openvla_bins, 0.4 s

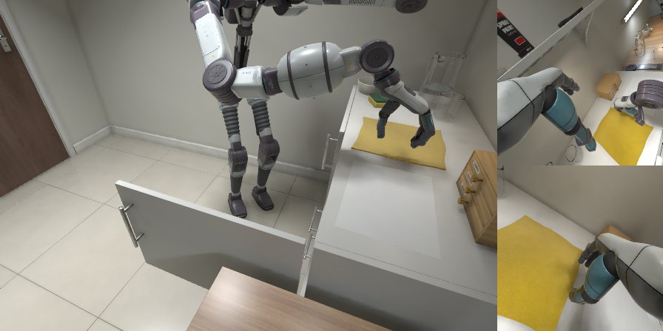R 447 -88 797, 2 81 58, 88 26 -39, 70, tips 21 13 153, 30 103 154, 6 104 154. L 483 -510 713, 10 89 45, -49 -35 80, 119, tips 22 14 152, 30 -130 154, 6 -130 154. Camera 1333, -2 -81 -58

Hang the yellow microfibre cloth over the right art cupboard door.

147 149 147 128 129 129 152 128 128 128 128 128 128 128 128 128 128 128 128 128 128 128 255 128 128 128 128 128 128 128 128 128
